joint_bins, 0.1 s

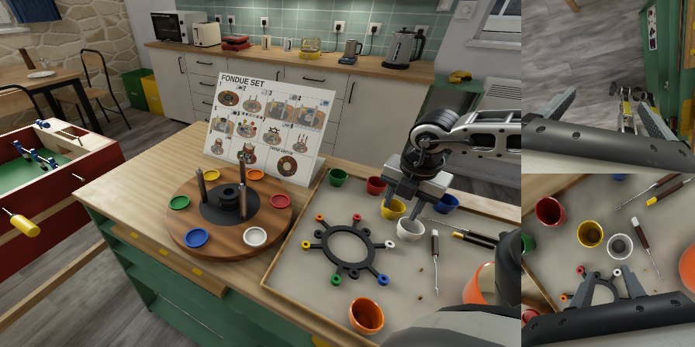R joints 64 109 -83 115 -100 70 88, 257 -534 108, 3 -16 -99, -98 -20 1, 46. L joints 117 78 -94 121 -73 106 -135, 330 330 286, 0 0 -100, 0 -100 0, 110. Torso joints 439. Base. Head -34 37. Camera 112 -49 506, 66 -45 -61, -56 -83 0

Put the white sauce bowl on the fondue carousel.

128 127 124 111 146 126 100 176 128 128 128 128 128 128 128 255 128 128 128 128 128 128
